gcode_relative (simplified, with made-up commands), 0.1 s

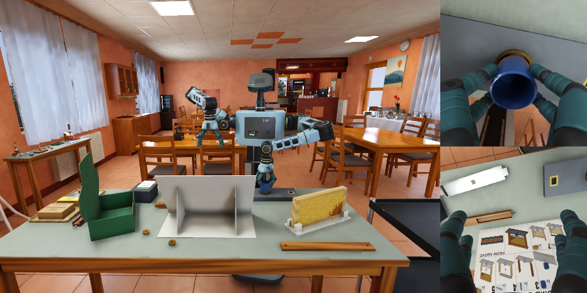R 396 -263 322, 0 0 -100, 0 100 0, 112, tips 19 -66 131, 19 66 131, -19 66 131, -19 -66 131. L 341 41 76, -1 0 -100, 33 -94 0, 35, tips 19 26 130, 19 -26 130, -19 -26 130, -19 25 130. Base. Camera 1514 11 590, -95 -19 -24, -19 98 -2

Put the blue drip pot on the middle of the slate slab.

T2 G91 G1 X-0.3 Y0.4 Z-2.4 A0.2 B-0.1 C0.0 S20.5
